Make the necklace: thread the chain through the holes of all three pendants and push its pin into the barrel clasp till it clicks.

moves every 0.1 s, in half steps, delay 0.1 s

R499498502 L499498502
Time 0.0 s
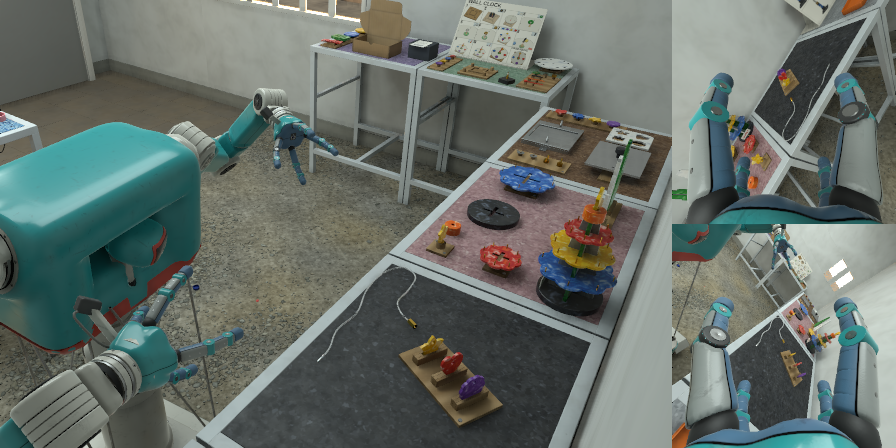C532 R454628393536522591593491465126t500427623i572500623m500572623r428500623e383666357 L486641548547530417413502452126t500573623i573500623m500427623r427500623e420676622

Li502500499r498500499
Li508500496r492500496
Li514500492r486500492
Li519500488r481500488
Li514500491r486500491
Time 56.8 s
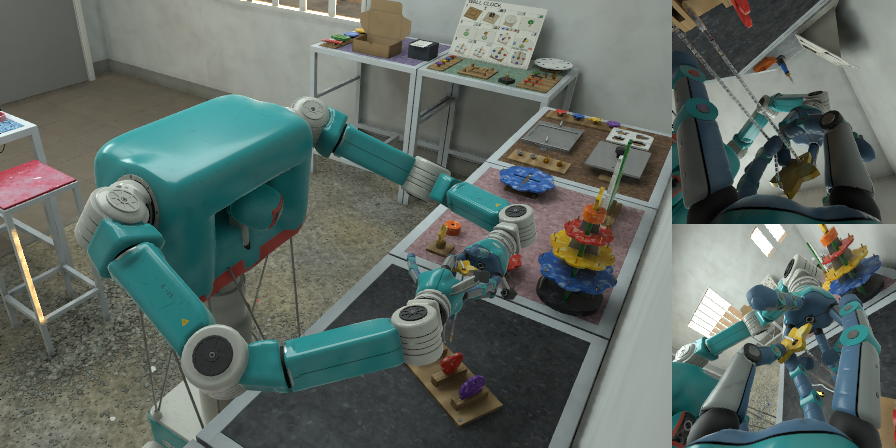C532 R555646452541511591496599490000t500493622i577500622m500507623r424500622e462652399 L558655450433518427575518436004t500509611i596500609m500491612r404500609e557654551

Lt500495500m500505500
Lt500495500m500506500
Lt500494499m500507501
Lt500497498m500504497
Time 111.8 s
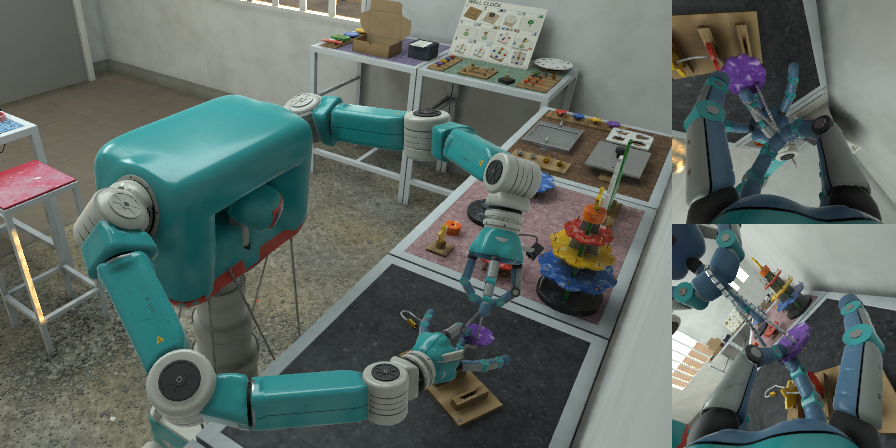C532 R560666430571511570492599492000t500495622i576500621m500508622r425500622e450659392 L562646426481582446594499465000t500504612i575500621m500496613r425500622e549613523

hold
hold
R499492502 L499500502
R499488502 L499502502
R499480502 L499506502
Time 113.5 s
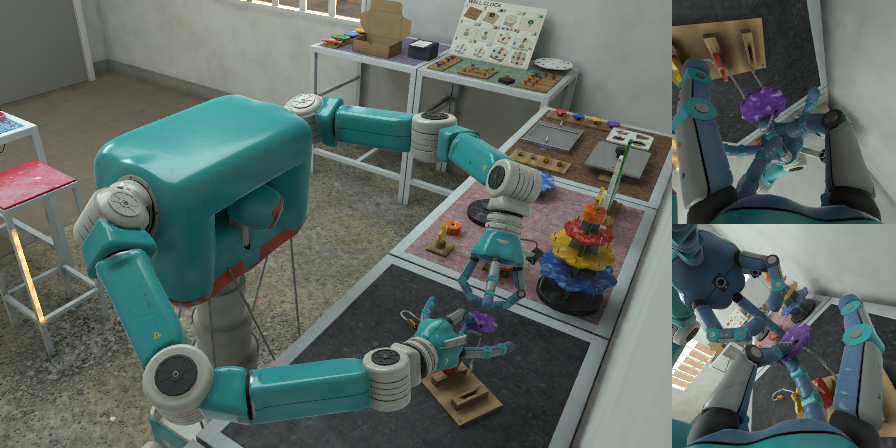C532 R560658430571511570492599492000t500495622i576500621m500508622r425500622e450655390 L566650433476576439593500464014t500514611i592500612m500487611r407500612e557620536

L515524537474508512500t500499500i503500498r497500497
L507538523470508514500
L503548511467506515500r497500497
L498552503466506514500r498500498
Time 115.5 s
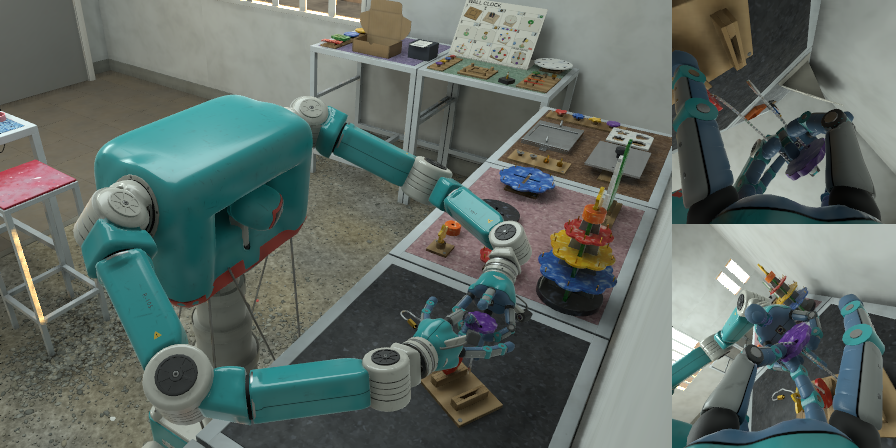C532 R560658430571511570492599492000t500495622i576500621m500508622r425500622e450655390 L564667432457535417589500454013t500513611i596500608m500486611r407500611e556650543

hold
hold
hold
hold
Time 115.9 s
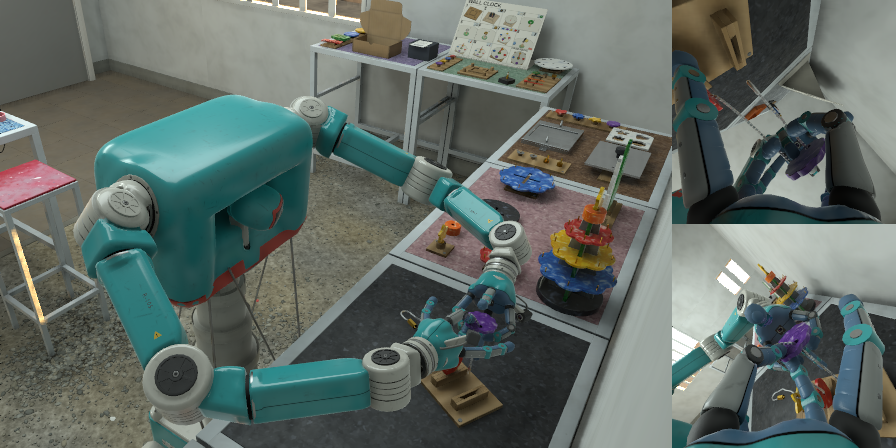C532 R560658430571511570492599492000t500495622i576500621m500508622r425500622e450655390 L564667432457535417589500454013t500513611i596500608m500486611r407500611e556650543

hold
hold
hold
hold
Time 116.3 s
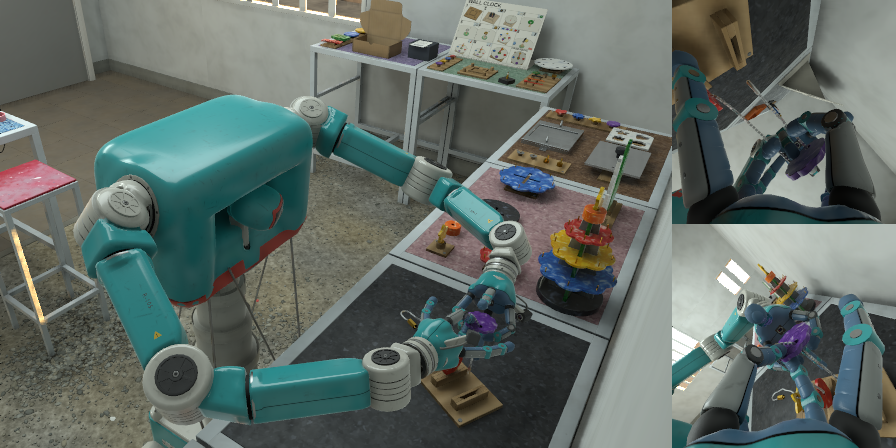C532 R560658430571511570492599492000t500495622i576500621m500508622r425500622e450655390 L564667432457535417589500454013t500513611i596500608m500486611r407500611e556650543

hold
hold
hold
L496498495
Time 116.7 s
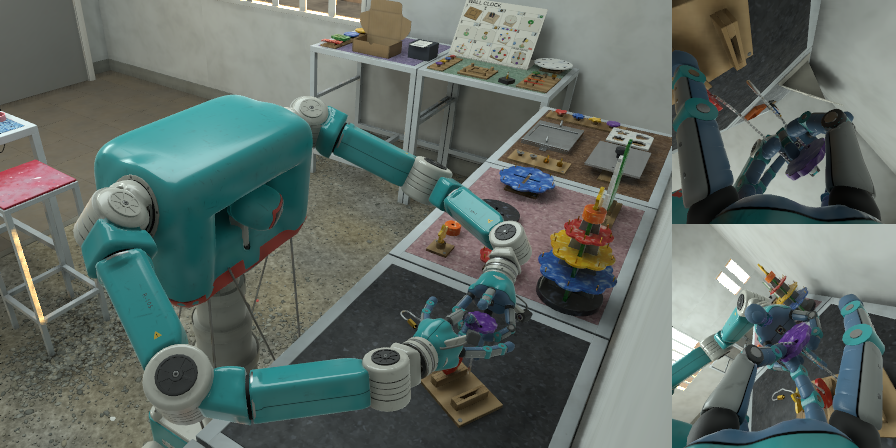C532 R560658430571511570492599492000t500495622i576500621m500508622r425500622e450655390 L564667432457535417589500454013t500513611i596500608m500486611r407500611e556650543

L493498489
L488496481
L486496477
L488498481
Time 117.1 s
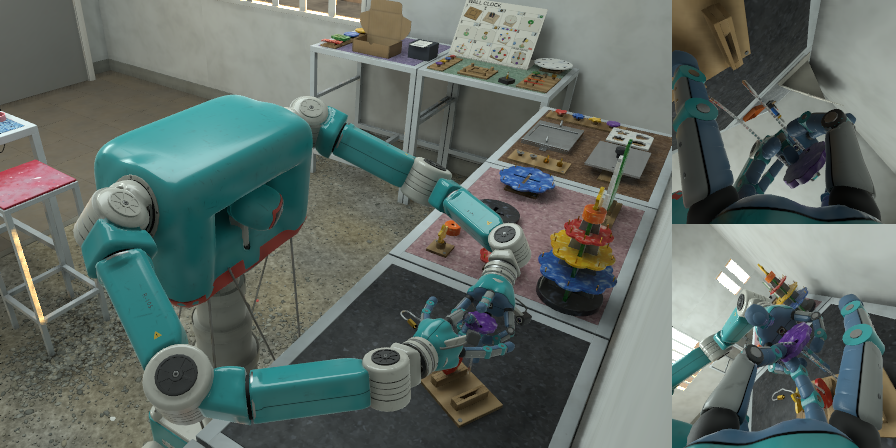C532 R560658430571511570492599492000t500495622i576500621m500508622r425500622e450655390 L562667428457535417589500454013t500513611i596500608m500486611r407500611e555650539

L489498487
hold
L498496499
Lt500496500m500504500r497500497
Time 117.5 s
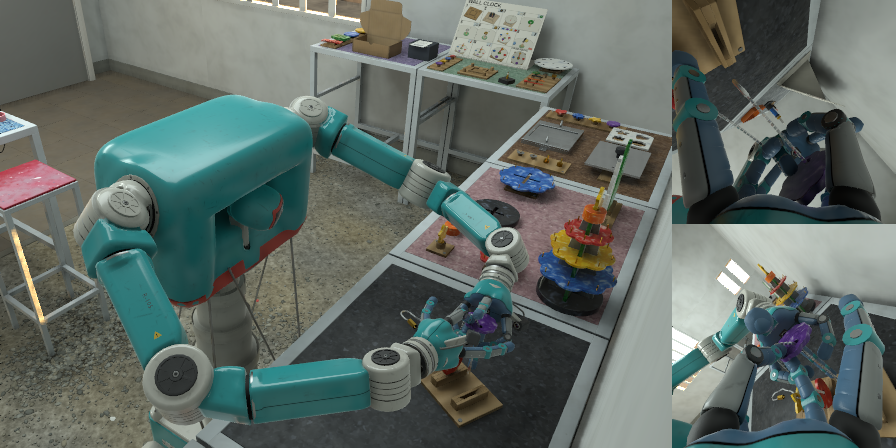C532 R560658430571511570492599492000t500495622i576500621m500508622r425500622e450655390 L561668427457535417589500454013t500513611i596500608m500486611r407500611e554650537

Lt500495500
Lt500495500m500505500
Lt500495500m500505500
Lt500495500m500505500
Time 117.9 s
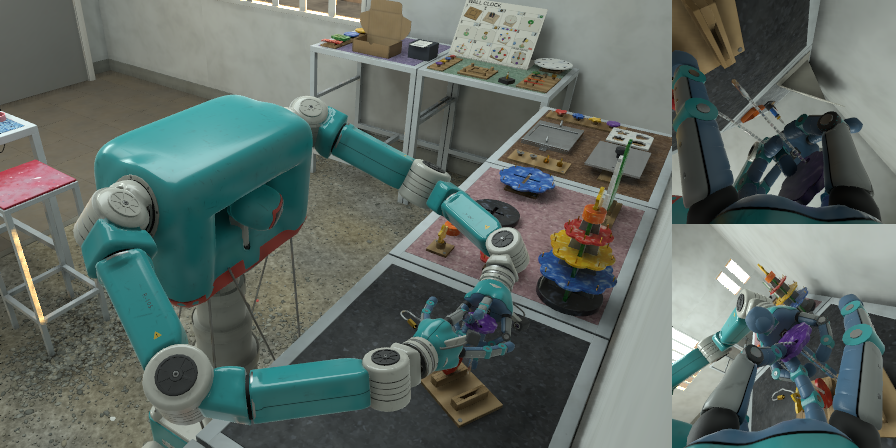C532 R560658430571511570492599492000t500495622i576500621m500508622r425500622e450655390 L561668426457535417589500454004t500508611i596500608m500490611r407500611e554650537

Lt500495500m500505500
Lt500495500m500505500
Lt500494499m500507501
Lt500496496m500506496r497500497
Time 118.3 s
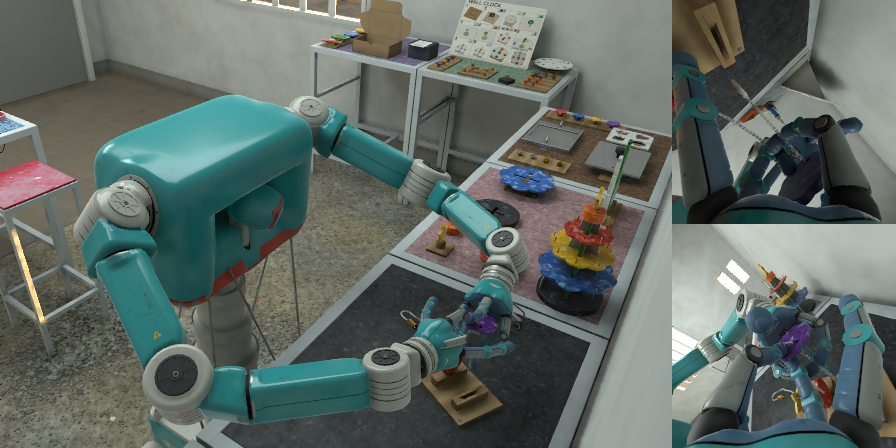C532 R560658430571511570492599492000t500495622i576500621m500508622r425500622e450655390 L561668426457535417589500454000t500505614i596500608m500492614r407500611e554650537

Lt500492493i498500502m500511492r499500499
Lt500489491i494500505m500514489r502500502
Li493500505r504500503
Lt500490493i494500505r505500503
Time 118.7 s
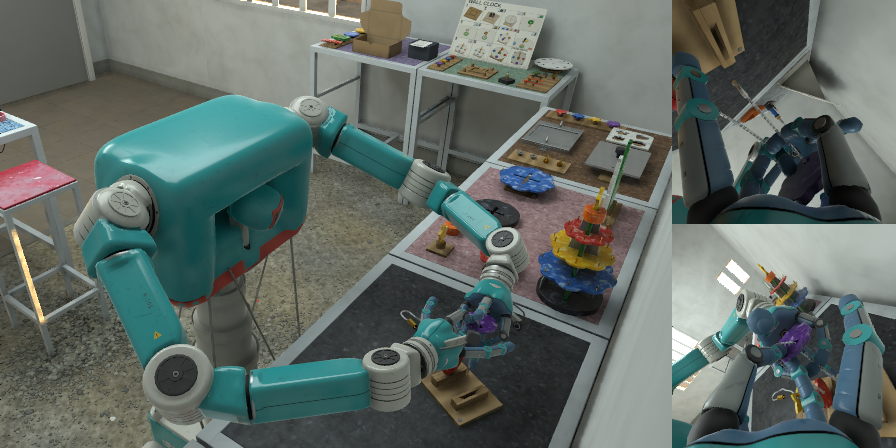C532 R560658430571511570492599492000t500495622i576500621m500508622r425500622e450655390 L561668426457535417589500454000t500503612i593500612m500494613r409500613e554650537

Li495500504m500511492r504500503
Li494500504r506500504
Li496500503
Li497500502r503500502
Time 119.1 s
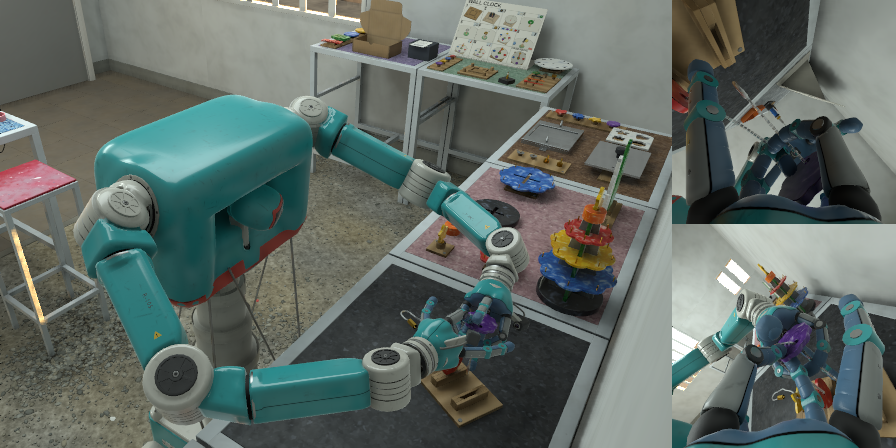C532 R560658430571511570492599492000t500495622i576500621m500508622r425500622e450655390 L561668426457535417589500454000t500502612i586500617m500495613r415500617e554650537

Li497500502r502500501
Li499500501r502500501
Li499500500
Lr502500501
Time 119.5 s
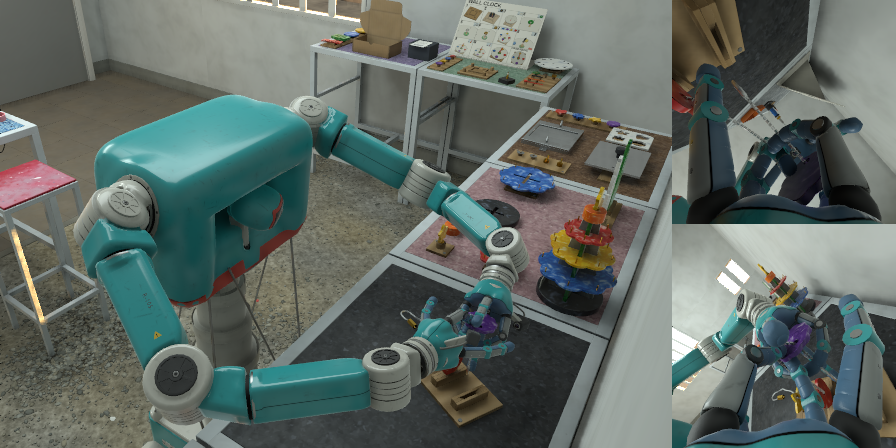C532 R560658430571511570492599492000t500495622i576500621m500508622r425500622e450655390 L561668426457535417589500454000t500503612i584500618m500494613r418500619e554650537

Li501500499r502500501
Li503500498r502500501
Lr502500501
Lr502500501
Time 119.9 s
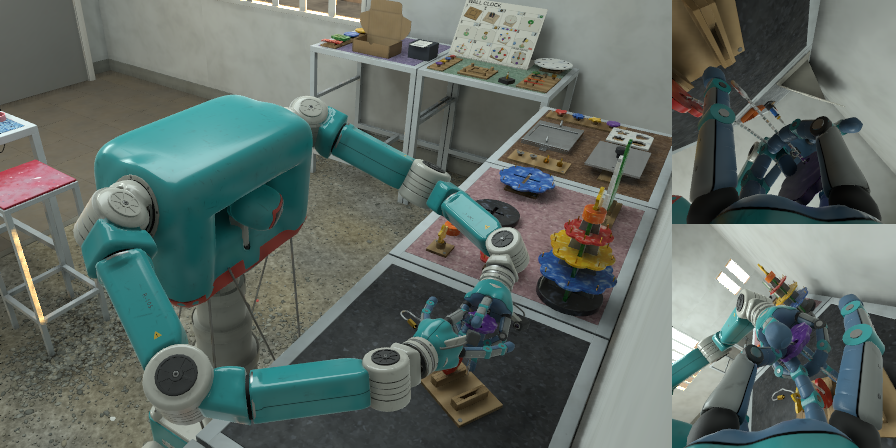C532 R560658430571511570492599492000t500495622i576500621m500508622r425500622e450655390 L561668426457535417589500454000t500503612i581500620m500494613r421500620e554650537

hold
hold
Lr501500500
hold
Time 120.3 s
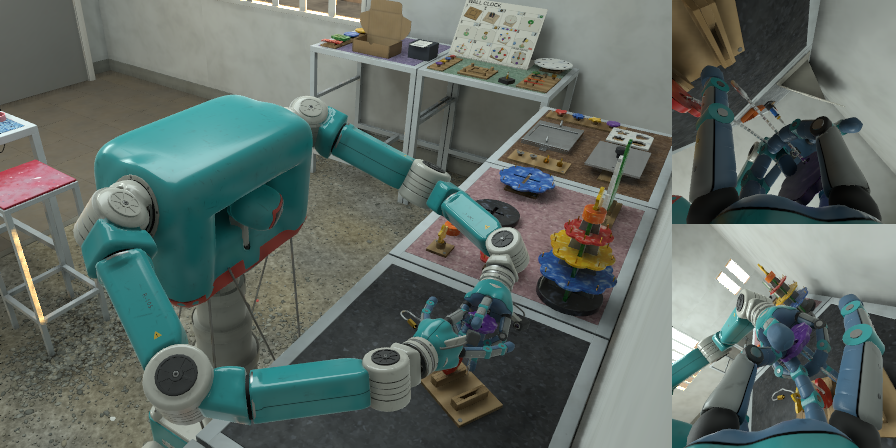C532 R560658430571511570492599492000t500495622i576500621m500508622r425500622e450655390 L561668426457535417589500454000t500503612i582500620m500494613r422500621e554650537

Lr502500500
Lr502500501
hold
hold
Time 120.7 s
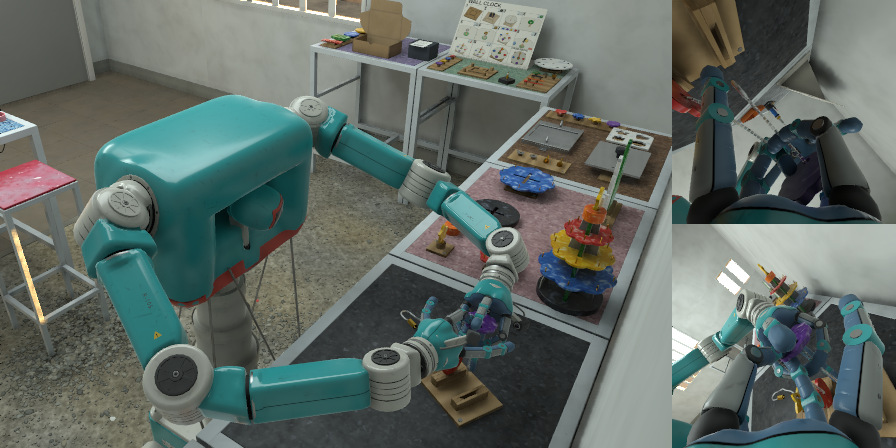C532 R560658430571511570492599492000t500495622i576500621m500508622r425500622e450655390 L561668426457535417589500454000t500503612i582500619m500494613r424500622e554650537

hold
hold
hold
hold
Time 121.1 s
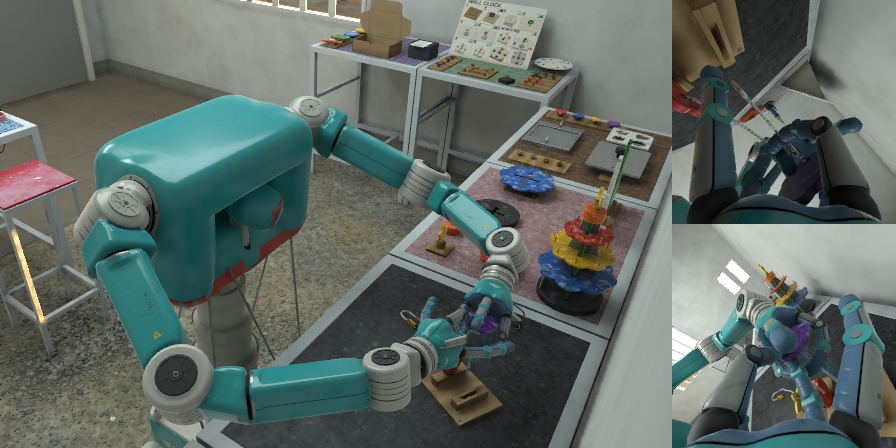C532 R560658430571511570492599492000t500495622i576500621m500508622r425500622e450655390 L561668426457535417589500454000t500503612i582500619m500494613r425500622e554650537

hold
hold
hold
hold
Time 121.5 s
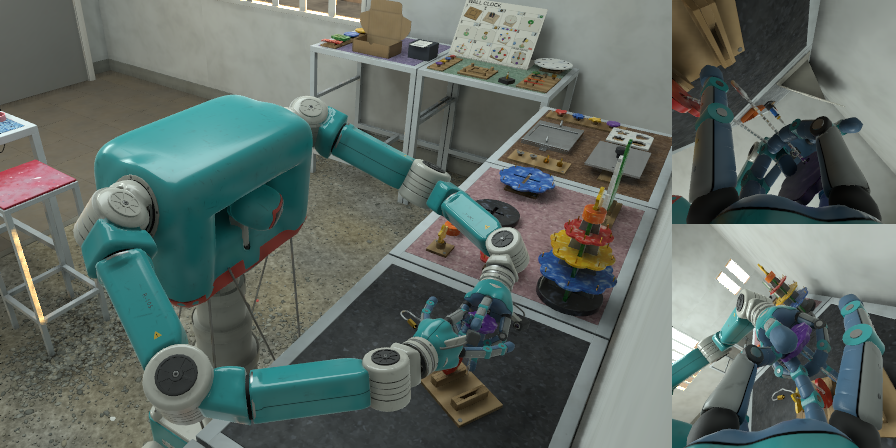C532 R560658430571511570492599492000t500495622i576500621m500508622r425500622e450655390 L561668426457535417589500454000t500503612i582500619m500494613r425500622e554650537

hold
L502498504
L506498509
L513498517
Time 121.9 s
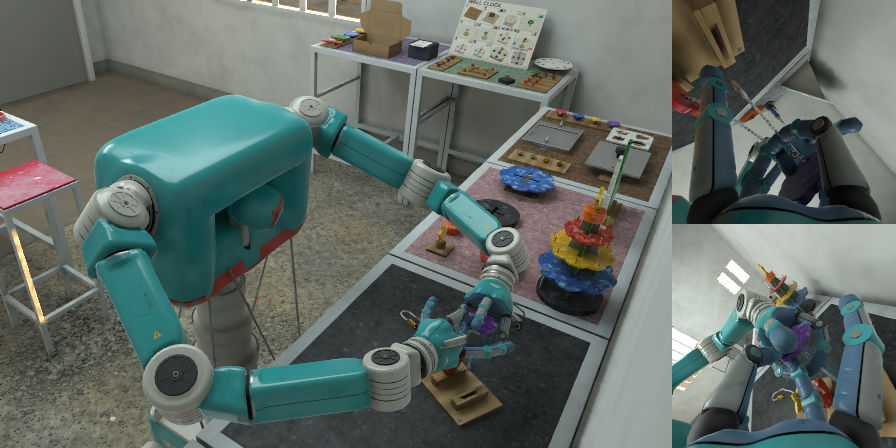C532 R560658430571511570492599492000t500495622i576500621m500508622r425500622e450655390 L562668427457535417589500454000t500503612i582500619m500494613r425500622e554650538

R497496501498500499500 L519498523
R498498499491498499500 L524500529
R498500499485496498500 L530502532500498500500
R500500500476492497500 L532502532503494499500
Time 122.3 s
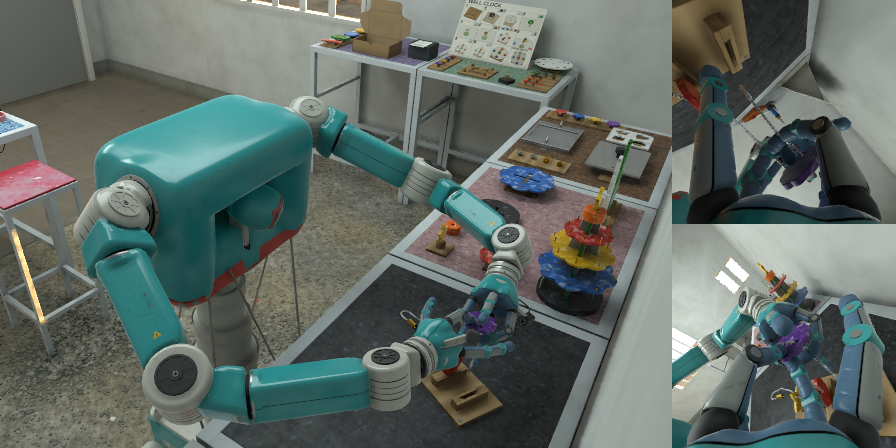C532 R560659430570513570493599488000t500495622i576500621m500508622r425500622e450653390 L567668432457535416589500454000t500503612i583500619m500494613r425500622e556650542

R500500500469490497500 L533500527503492499500
R498500499464490497500 L530496521504490500500
R497502498464490497500 L528496515506488499500
R499502497464490497500 L528496512508486498500
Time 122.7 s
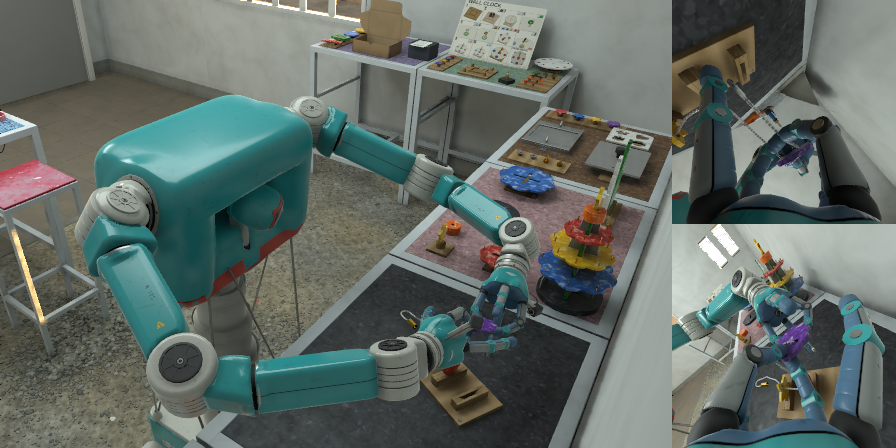C532 R560660430566528570497594465000t500495622i576500621m500508622r425500622e453646389 L574669437463537415592501460000t500503612i583500619m500494613r425500622e558649546

R499504497464490497500 L527498510508486498500
R498502499464488497500 L526496507507486500500
R498502499464488497500 L528496508507484500500
R500502500464490497500 L527496510508484498500
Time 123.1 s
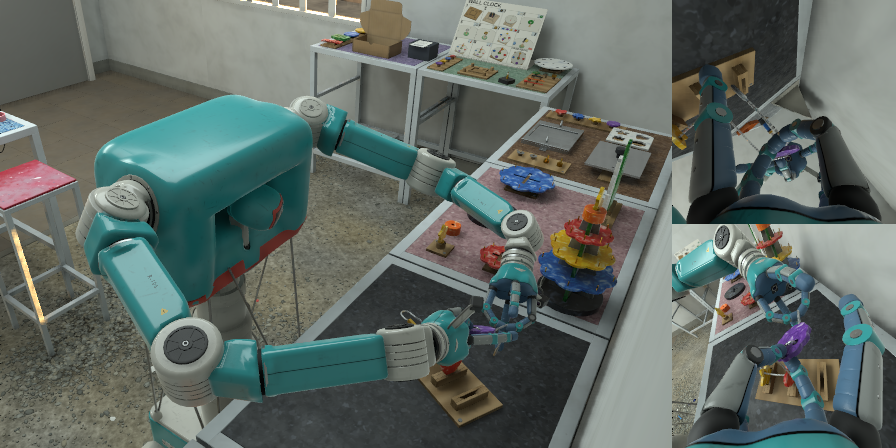C532 R560661429561545566503581442000t500495622i576500621m500508622r425500622e456639389 L580669439472543414596503471000t500503612i583500619m500494613r425500622e559646548

R499502502465490495500 L525496508507484497500
R497502501465490495500 L526496507506484499500
R498502499464490497500 L526496507507484500500
R498500499463490496500 L527498510508484498500
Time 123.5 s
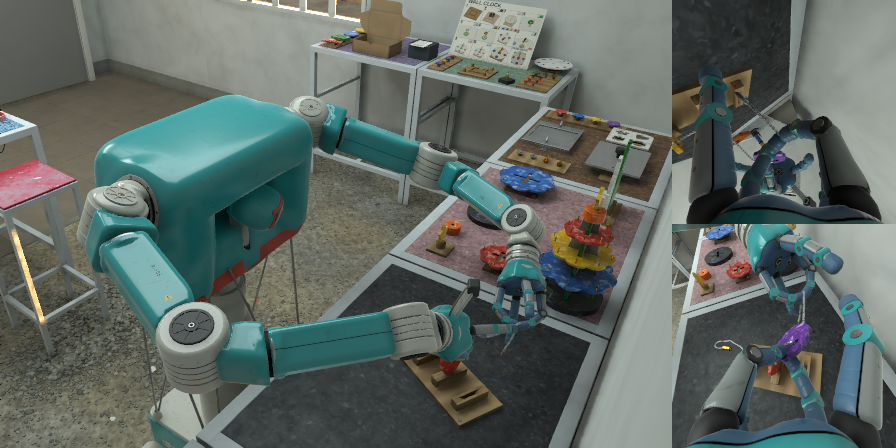C532 R560663428558559556511563423000t500495622i576500621m500508622r425500622e457633390 L587669440483547414598503483000t500503612i583500619m500494613r425500622e560643550

R497502501464490497500 L525498508508486498500
R497502501464490497500 L524498507507486500500
R500502500464488497500 L525498506506486499500
R500502500464488497500 L524500507506486499500
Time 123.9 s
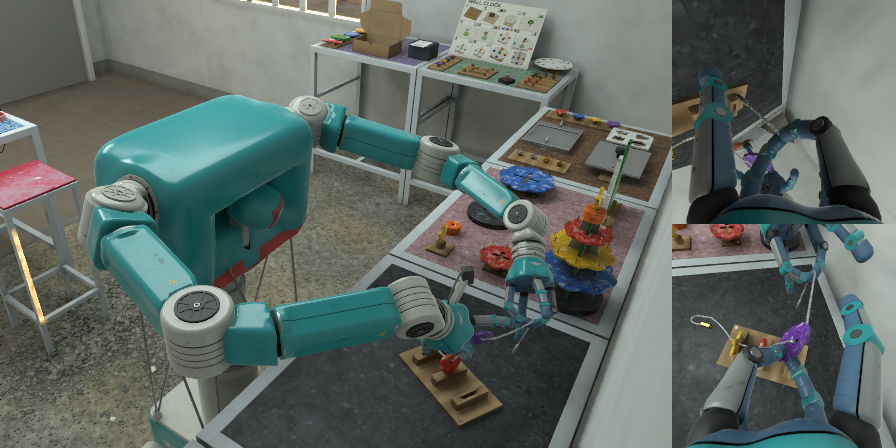C532 R560665428555572541520536409000t500495622i576500621m500508622r425500622e460627391 L593670442494553415600503495000t500503612i583500619m500494613r425500622e561639551

R497502501464490497500 L524500507506486499500
R497502501464490497500e505466508 L522502506506488499500
R497504501465490495500 L520502505508488498500
R499506502465490495500 L518502504508488498500
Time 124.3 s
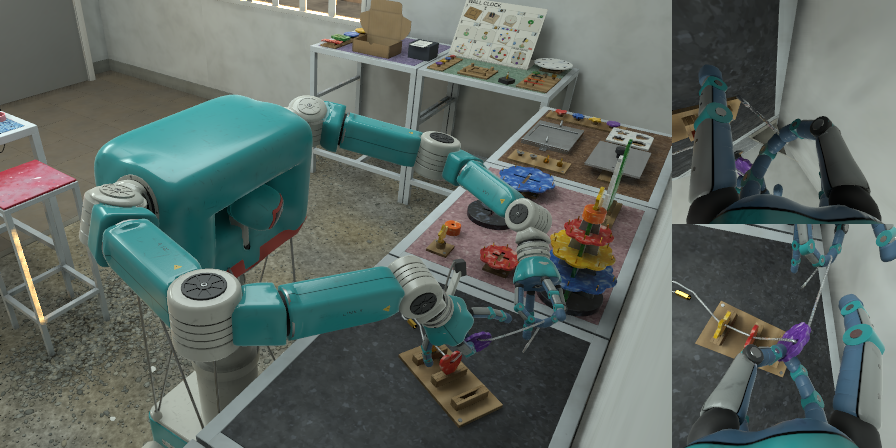C532 R560666427555579527527514405000t500495622i576500621m500508622r425500622e461620393 L598671443501556417600502503000t500503612i583500619m500494613r425500622e561636550

R499512502464490497500 L520502505506486499500
R499516502464488497500 L522502506506486499500
R497522501464488497500 L521502508506488499500
R496526500465490495500 L520500505506488499500
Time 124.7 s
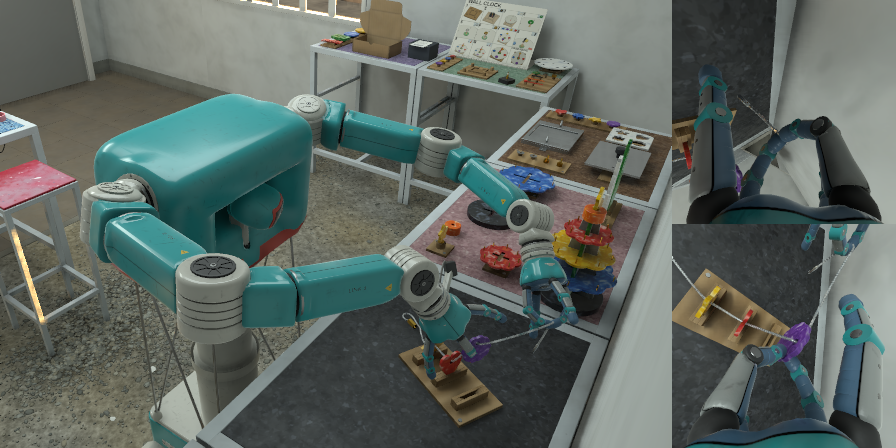C532 R560670427556582510535488407000t500495622i576500621m500508622r425500622e464617395 L603672444510560421599501513000t500503612i583500619m500495613r425500622e561634549

R497528501465490495500 L520502505506488499500
R499530502467490496500 L516500505506490499500
R499532502472492497500e516498517 L510498504504492500500
R497534501480496497500 L503498499503494499500
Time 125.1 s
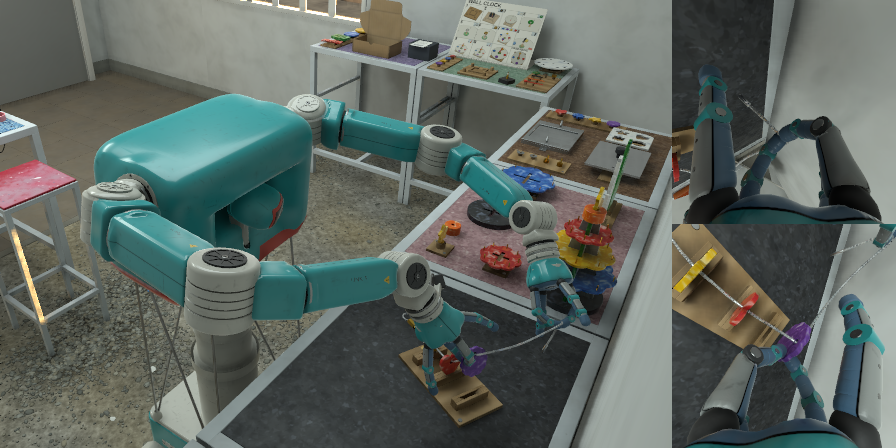C532 R560677426558581493541464416000t500495622i576500621m500508622r425500622e467616398 L607673445516563424598500521000t500503612i583500619m500495613r425500622e561632547

R497534501489498498500 L497500498503496499500
R497532501 L489500495
R499520502 L481496493
R499510502 L478496494
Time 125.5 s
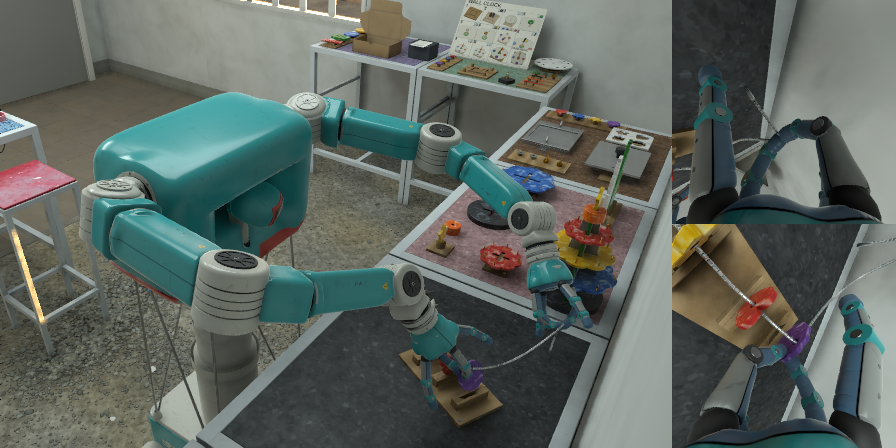C532 R560685426559580489542458420000t500495622i576500621m500508622r425500622e468620399 L606674444518565426597500524000t500503613i583500619m500495613r425500622e561631547

R497504501 L479494492
R496502502 L482496491
R497502505 L485498493
R497500505 L488496497
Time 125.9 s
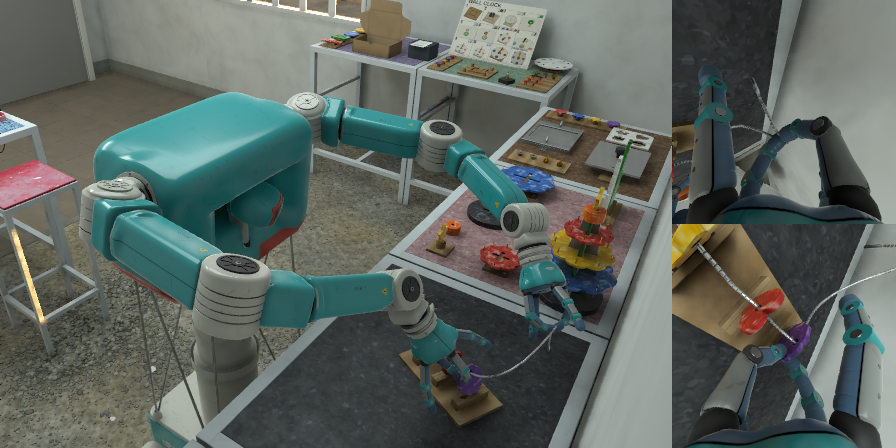C532 R559686426559580489542458420000t500495622i576500621m500508622r425500622e468621399 L602674442518565426597500524000t500503612i583500619m500495613r425500622e561629547

R497498505 L491496499
R497498505
R498498503502498501500
R500496496514500508500
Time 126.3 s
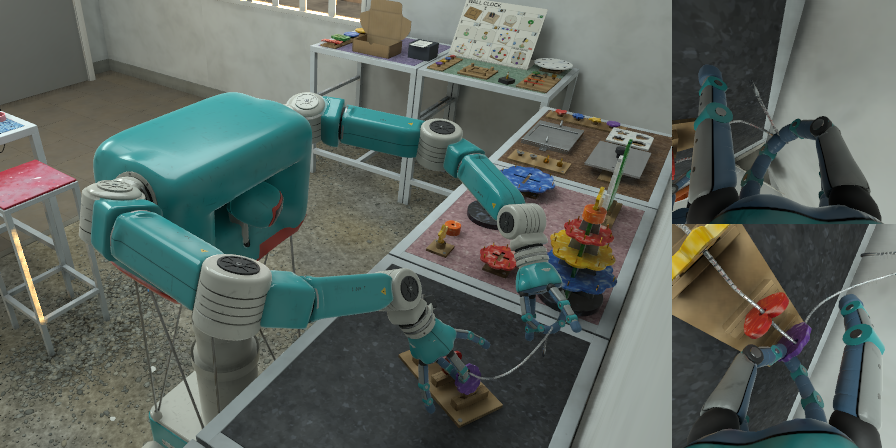C532 R559687427559580489542458420000t500495622i576500621m500508622r425500622e468621399 L601674442518565426597500524000t500503613i583500619m500495613r425500622e561629547

R505496489524500515500
R504496490520500510500
hold
hold
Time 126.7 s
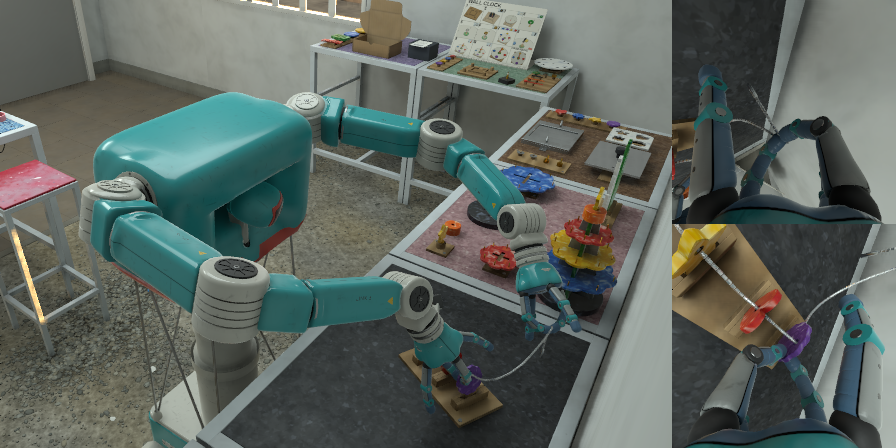C532 R560686426553585500545472415000t500495622i576500621m500508622r425500622e467622398 L601674442518565426597500524000t500503613i583500619m500495613r425500622e561629547

hold
hold
hold
hold
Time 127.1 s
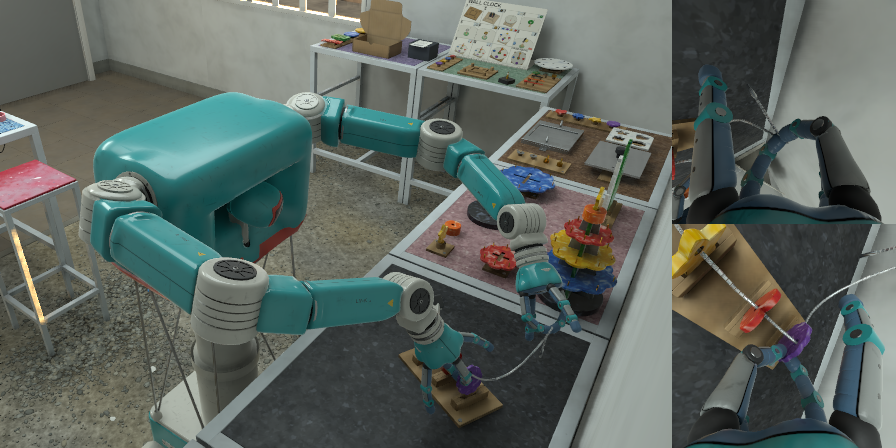C532 R560686426553585500545472415000t500495622i576500621m500508622r425500622e467622398 L601674442518565426597500524000t500503612i583500619m500495613r425500622e561629547

hold
hold
hold
hold
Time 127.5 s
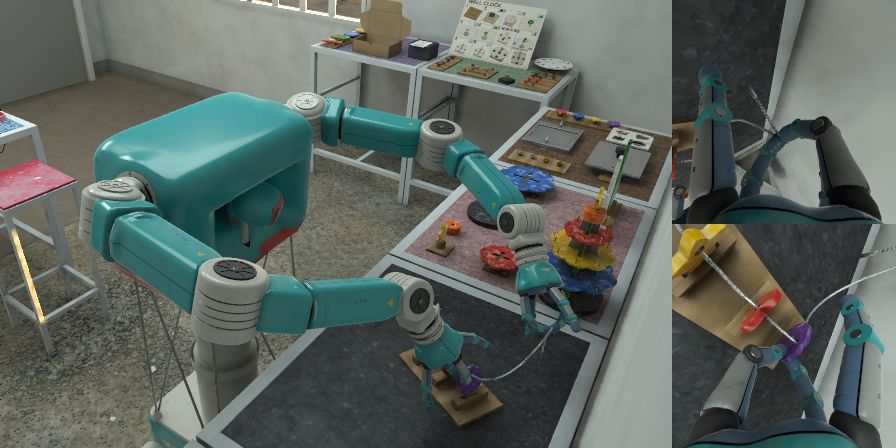C532 R560686426553585500545471415000t500495622i576500621m500508622r425500622e467622398 L601674442518565426597500524000t500503612i583500619m500495613r425500622e561629547

hold
hold
hold
hold
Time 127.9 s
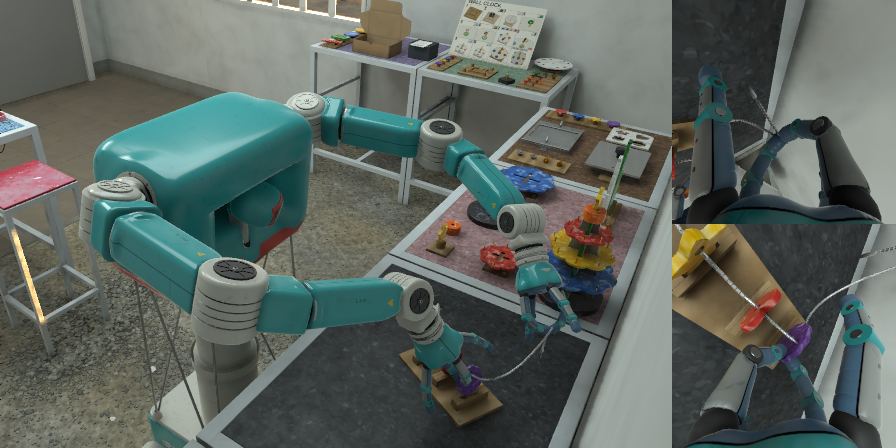C532 R560686426553585500545471415000t500495622i576500621m500508622r425500622e467622398 L601674442518565426597500524000t500503612i583500619m500495613r425500622e561629547

R499494502494500499500
R499492502487500494500
R499494502483500490500
R499498502483500490500
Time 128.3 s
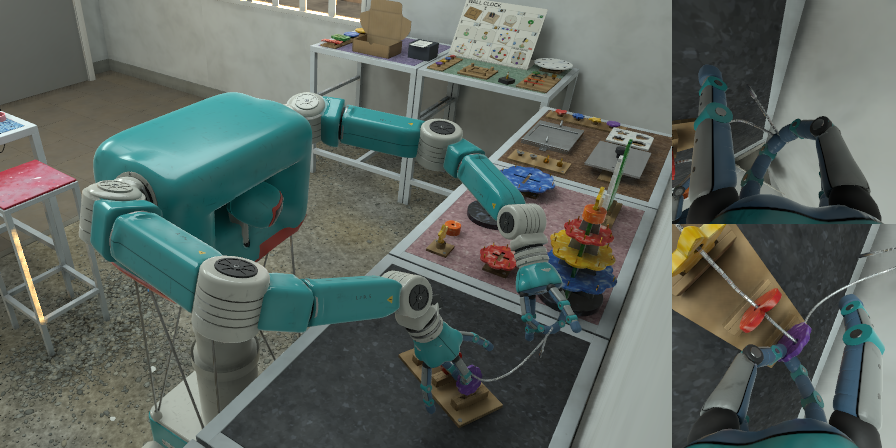C532 R560686425557582493543463418000t500495622i576500621m500508622r425500622e468621399 L601674442518565426597500524000t500503612i583500619m500495613r425500622e561629547

R498500503488500493500
R497500505
R497500505
R497500505
